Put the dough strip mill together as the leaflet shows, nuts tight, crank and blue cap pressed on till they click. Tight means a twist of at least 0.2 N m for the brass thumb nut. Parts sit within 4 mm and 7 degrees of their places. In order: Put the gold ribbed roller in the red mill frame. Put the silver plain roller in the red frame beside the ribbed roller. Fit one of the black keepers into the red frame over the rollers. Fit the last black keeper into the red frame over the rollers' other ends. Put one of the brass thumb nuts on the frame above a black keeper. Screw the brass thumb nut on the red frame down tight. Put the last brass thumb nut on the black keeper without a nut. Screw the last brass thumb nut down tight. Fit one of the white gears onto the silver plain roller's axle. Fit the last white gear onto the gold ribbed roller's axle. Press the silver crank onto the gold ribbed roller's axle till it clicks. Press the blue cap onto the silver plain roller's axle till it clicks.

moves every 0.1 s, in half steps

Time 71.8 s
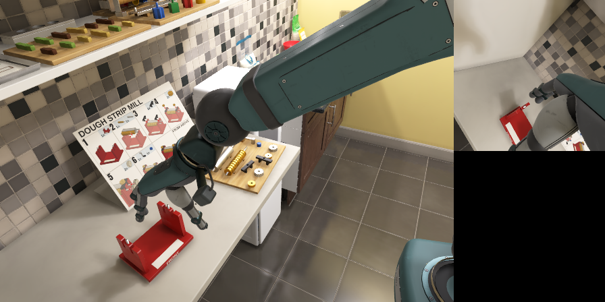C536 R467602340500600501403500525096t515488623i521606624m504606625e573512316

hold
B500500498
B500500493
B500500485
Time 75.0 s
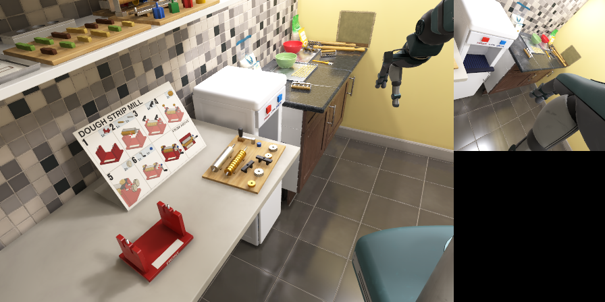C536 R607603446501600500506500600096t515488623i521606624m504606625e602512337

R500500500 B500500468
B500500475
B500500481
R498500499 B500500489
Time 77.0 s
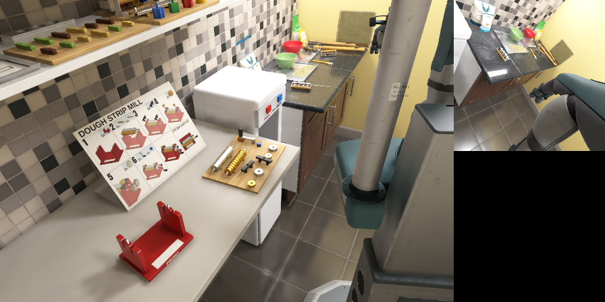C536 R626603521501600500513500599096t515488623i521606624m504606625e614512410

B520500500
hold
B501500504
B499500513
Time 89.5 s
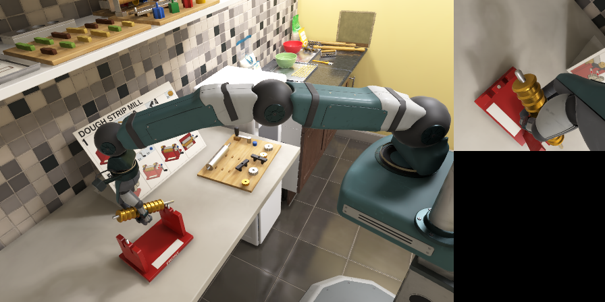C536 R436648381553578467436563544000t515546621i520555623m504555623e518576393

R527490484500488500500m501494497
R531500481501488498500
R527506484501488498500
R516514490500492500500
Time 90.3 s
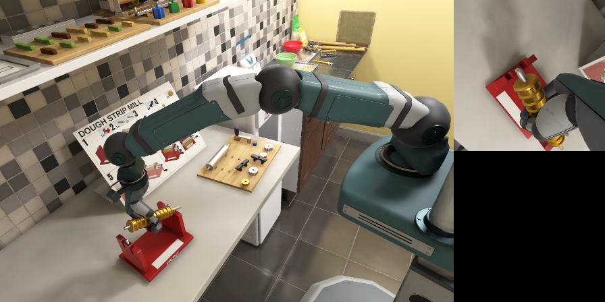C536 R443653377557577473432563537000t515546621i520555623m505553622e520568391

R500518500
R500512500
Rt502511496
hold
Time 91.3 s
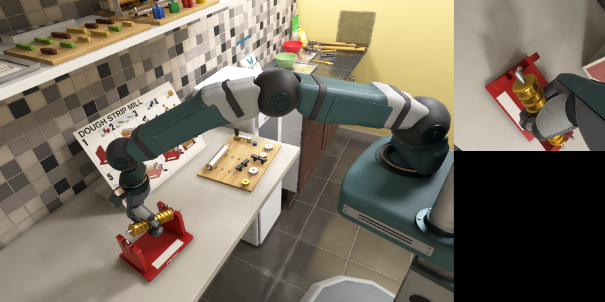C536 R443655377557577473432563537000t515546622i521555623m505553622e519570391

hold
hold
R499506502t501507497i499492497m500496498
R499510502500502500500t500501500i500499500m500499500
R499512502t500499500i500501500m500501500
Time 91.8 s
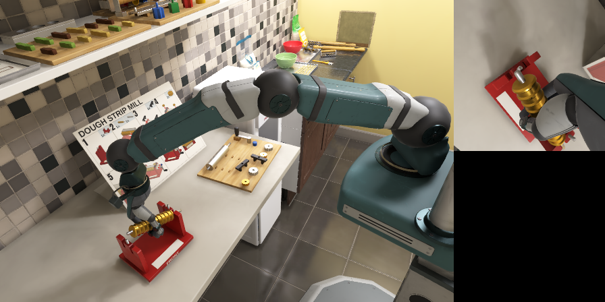C536 R443657377557577472432563537000t515545622i521555624m505553622e519570391

R500510500500504500500
R500510500
R500508500499504502500
hold
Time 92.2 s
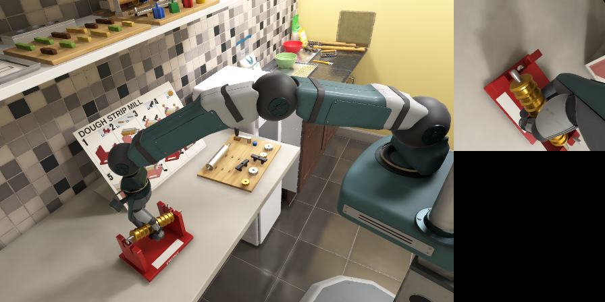C536 R443659377557577471433563539000t515544622i521557624m505554622e519572391

Ri500497499
Rt500501500
hold
R499500502i500497499
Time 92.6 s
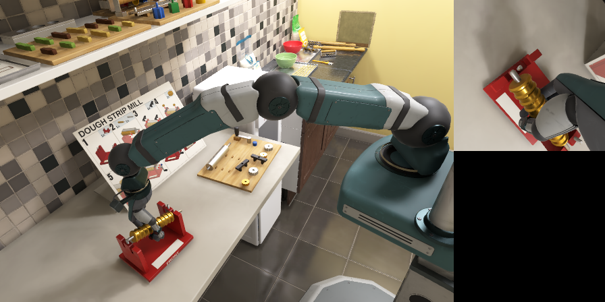C536 R443660377556578471433563540000t515544622i521557624m505554622e519571391

R500504500
R502508501t499502499i499496499
R503508499500502500500m500499500
R502510501
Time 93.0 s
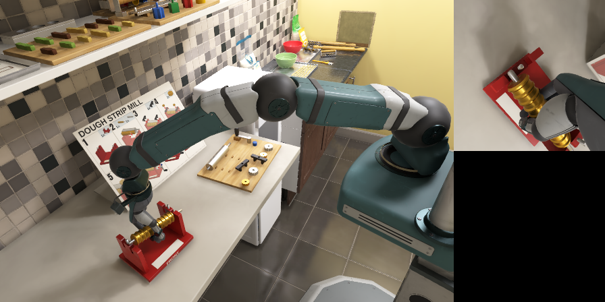C536 R443661377556577470434563540000t515544622i520556624m505554622e519572391

R500510500
R500512500
R500512500i500496498
R500510500499502502500
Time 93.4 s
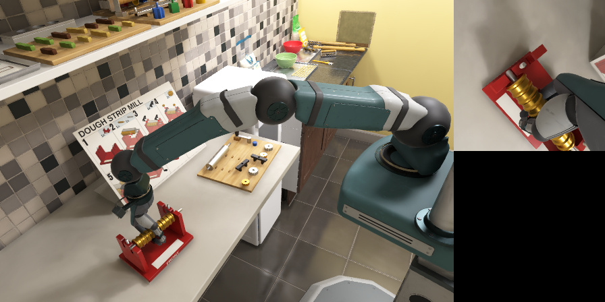C536 R443664377556577470434563540000t515544622i520556623m505554623e518574391

Rt500503499
R500500500
R500498500500500500500i501496499
hold
hold
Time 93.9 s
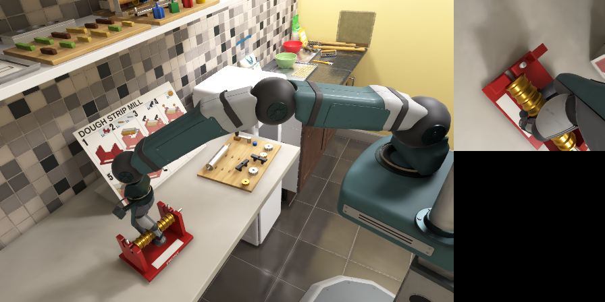C536 R443665377555578470434563541000t515544622i522555623m505554623e518574391

Rt500496500i500502500m500506500
Rt499477501i500519501m500514501
Rt500471501i500524501m500517502
Rt500479502i500524501m499515503
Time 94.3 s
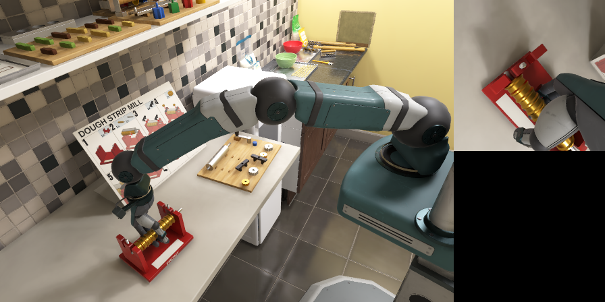C536 R443665377555578470434563541035t515522623i522575624m505568624e518574391

Rt501491501i499508501m499509502
Ri499498501m499505501
R499500502
R487492509500502500500i500496500
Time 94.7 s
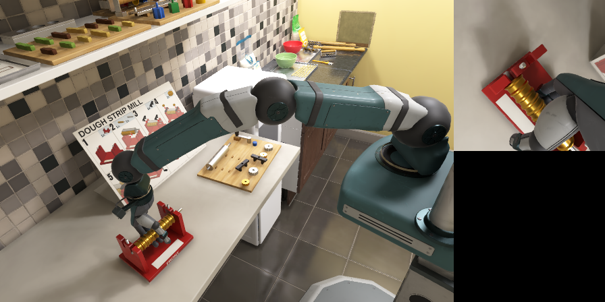C536 R443665377555578470434563541044t515518624i521578625m504575626e518574391

R475484517
R469474519500504500500
R469462519
R479448526499502506500
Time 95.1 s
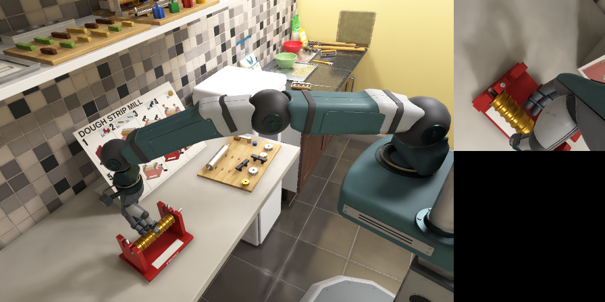C536 R436658381554578468435563542043t515518624i521576625m504575626e516582393

R493442539499500513500
R515440559500496520500
R535448573501494522500
R546458587503494523500
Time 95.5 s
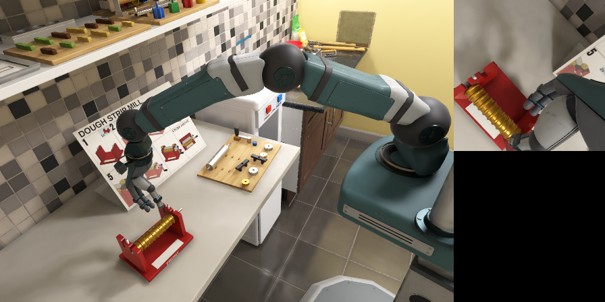C536 R440646395543585470425552541043t515518624i521576625m504575626e523560399

R551472605504494520500
R555492617505494513500
R552510622506494507500
R552522622506496505500
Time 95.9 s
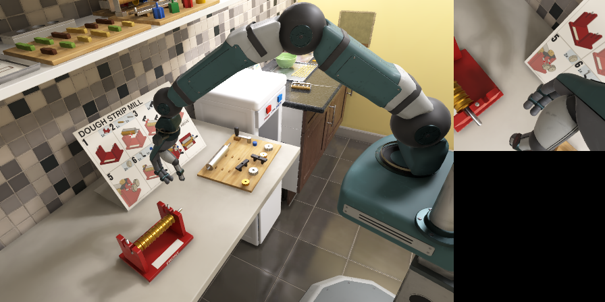C536 R451646420535590475419543540043t515518624i521576625m504575626e533545409

R550530622507498503500
R553534621507500503500
R554534619508500506500
R556532618510500507500
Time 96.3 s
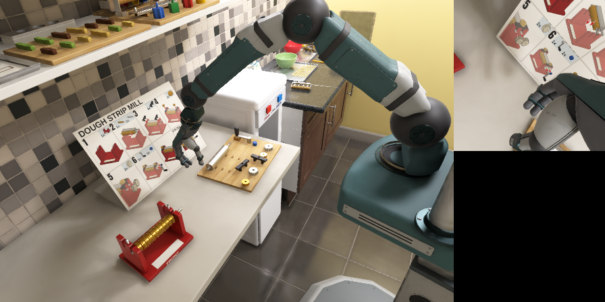C536 R462653446532593481417537542043t515518624i521576625m504575626e538543420

R558528619512500508500
R558528619513500506500
R556532618512500503500
R548540603510500502500
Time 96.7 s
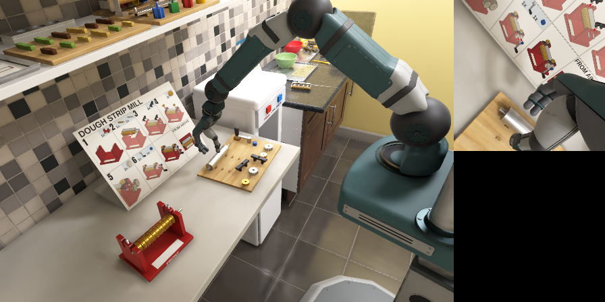C536 R474660471528595488416530545043t515518624i521576625m504575626e543544431

R532542574506498501500
R519536546503498497500
R508518521
hold
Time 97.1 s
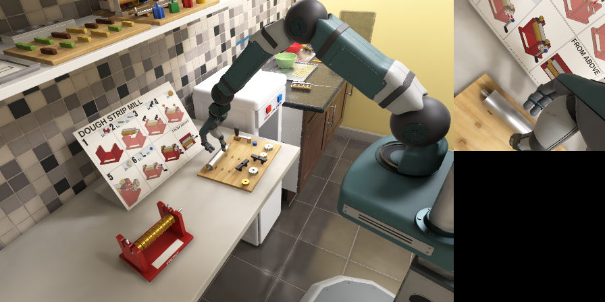C536 R477666480529595491416530544043t515518624i521576625m504575626e542548437

hold
hold
R498522499t500502500i500498500m500499500
R496542498t501510499i500493499m500496499
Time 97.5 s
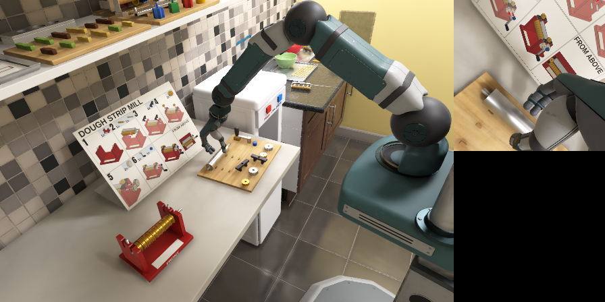C536 R477669479529595491416530544041t515519624i521575625m504575626e542549438

R498542499t500504500i500497500m500498500
R500532500t501512498i500492499m500495499
R500516500t499497501i500501501m500500501
Rm500501500
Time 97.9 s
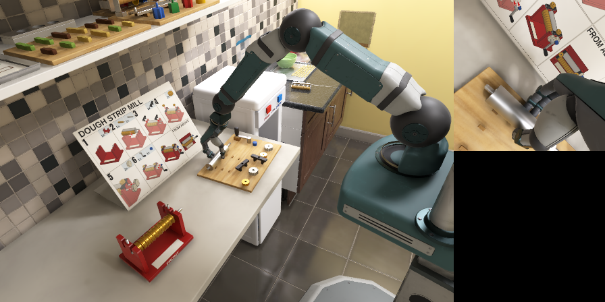C536 R477675479529595491416530544032t516524624i521571625m504572625e540554439

Rt499494501i500504500
Rt500498500i500503500
hold
hold
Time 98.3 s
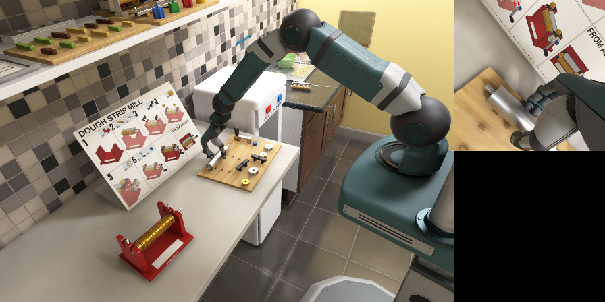C536 R477675479529595491416530544037t515521624i521572625m504573625e540554439

R500502500
Ri500502500
hold
R499502502
Ri500503501
hold
Rt500505500i500497501m500495500
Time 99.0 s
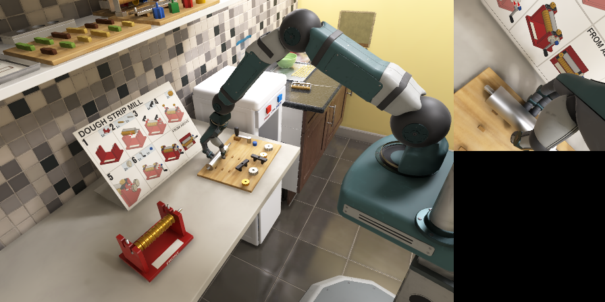C536 R476675479529595491416530544037t515521624i521572625m504573625e539554439

R500502500i500496500
Ri500495500m500495500
Rt500499500i500494500m500495500
Rt500501500i500499500m501500500
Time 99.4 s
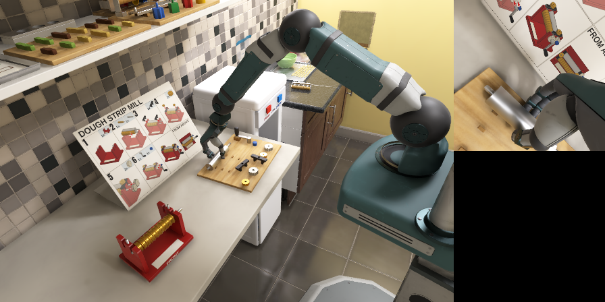C536 R476675479529595491416530544030t515523624i521568626m504568625e539554439

Rt501511498i500494498m500498499
Rt502522494i500489496m500496498
Rt502527491i499485495m500492497
R500490500t502525492i499484495
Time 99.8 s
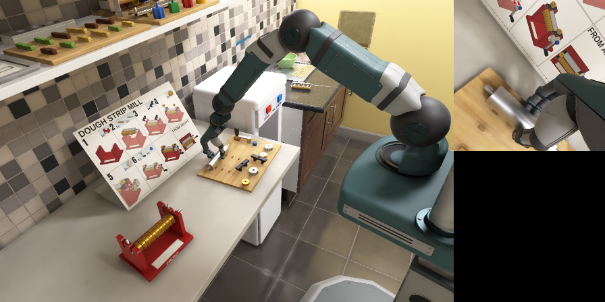C536 R476675479529595491416530544027t515526624i521567625m504568625e539554439

R500470500t502525492i499483495m501491497
R493454490499502502500
R483446470496502500500
R469448442493502497500
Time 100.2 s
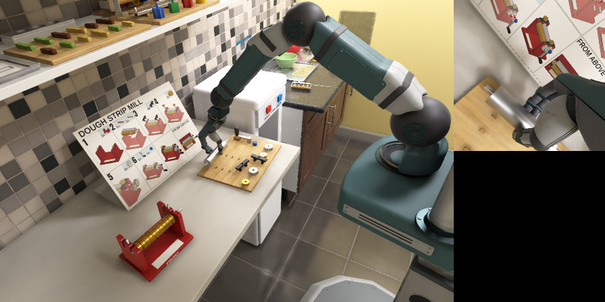C536 R476668478528595490416530545026t515526624i521567625m505568625e541549436

R457454417491502496500
R449460400491502496500
R447462395489502495500
R447464395489504495500
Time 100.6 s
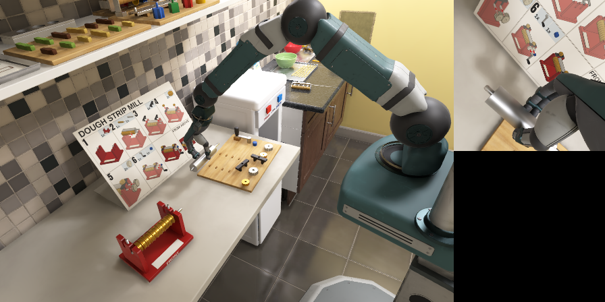C536 R466659459531594483417535544026t515526624i521567625m505568625e538546426

R447464395490504493500
R448464393490504493500
R446466392492504494500
R443470393493504492500
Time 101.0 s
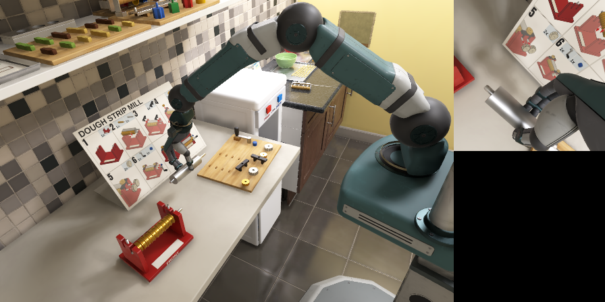C536 R453650433535590474421543543026t515526624i521567625m505568625e534547416

R445474394493504492500
R446476392495506491500
R447478390495506491500
R447484388495506491500
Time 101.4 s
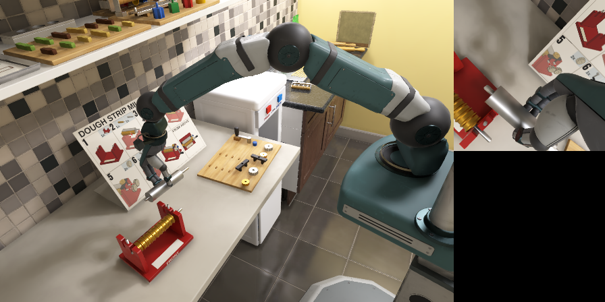C536 R442645409540586469426551544026t515526624i521567625m505568625e527554406

R449492389496508489500
R460504405497508492500
R472516435498504495500
R485516465499502497500
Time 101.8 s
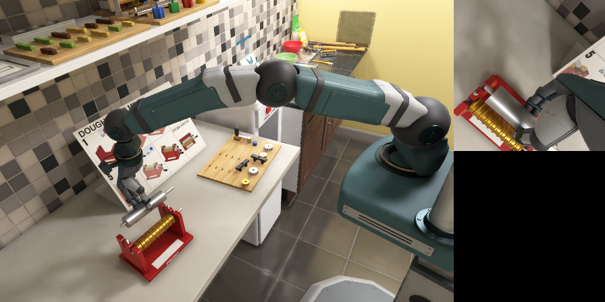C536 R433646389544583465431556546026t515526624i521567625m505568625e519569397

R495508487
R499500497
hold
hold
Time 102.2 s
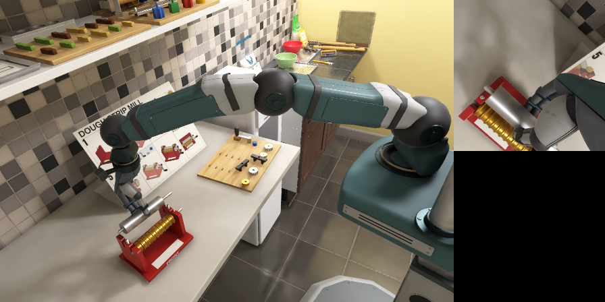C536 R432647387544582465432556546026t515526624i521567625m505568625e519572396

R501510503500502504500
R504522502499502506500
R504522502500500504500
R500522500
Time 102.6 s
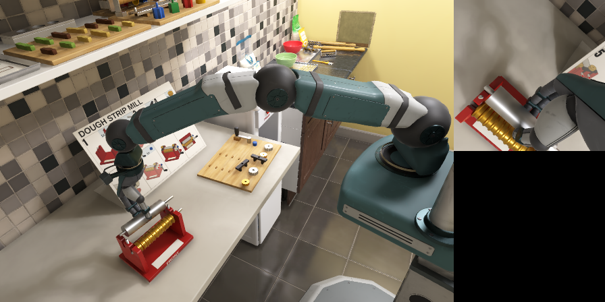C536 R433651387542584465430554547026t515526624i521567625m505568625e519570396

R500522500
R500520500
R500520500
R500522500
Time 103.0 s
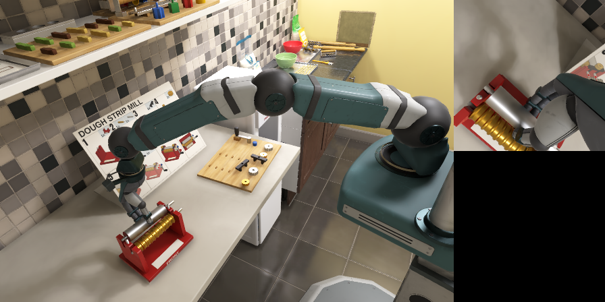C536 R432656387542584465430554547026t515526624i521567625m505568625e518572396

R500514500
R500504500
hold
hold
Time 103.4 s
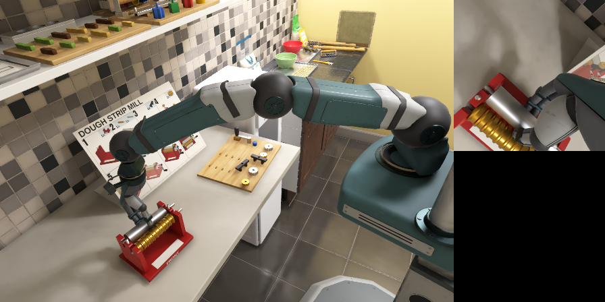C536 R432658387542584465430554547026t515526624i521567625m505568625e518574396

Rt501512497i500491498m500495499
Rt501500500i500499500m500499500
Rt500498500i500502500m500502500
Rt500497500i500503500m500503500
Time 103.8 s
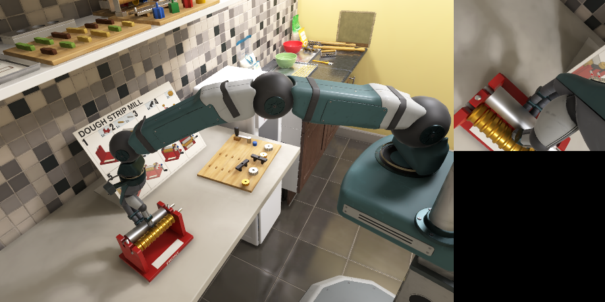C536 R432658387542584465430554547031t515525624i521570626m505570626e518574396

R501500498
Rm500500499
R501490498m500500499
R501474498i500498499
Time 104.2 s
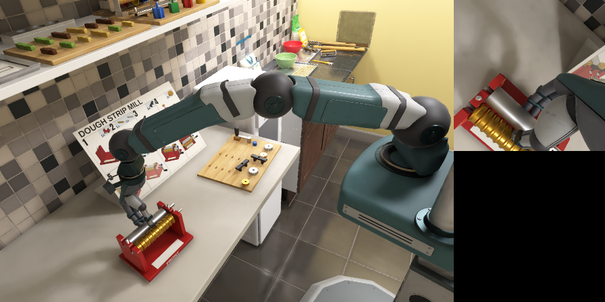C536 R432657387542584465430554547035t515523624i521573626m504573625e518573396

R503462499
R504460502i499498499
R501470503m500498500
R499486502i500501500m500499500
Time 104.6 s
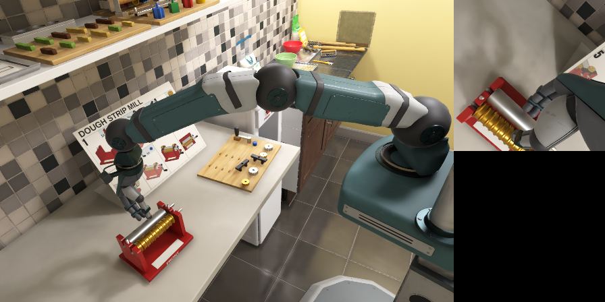C536 R432650387542584465430554547033t515523624i520570625m505571625e519569396

hold
hold
hold
hold
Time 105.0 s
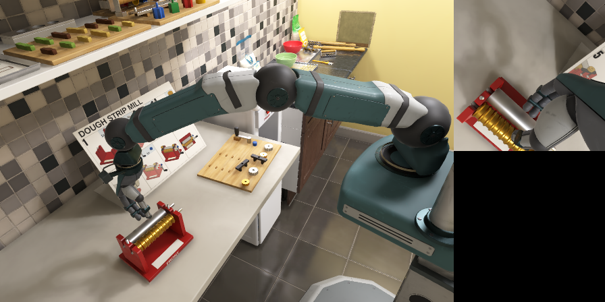C536 R432650387542584465430554547033t515523624i521571625m505571625e519569396

hold
hold
Rt504501501i501504501m500501501
Rt529515498i502520500m499514503
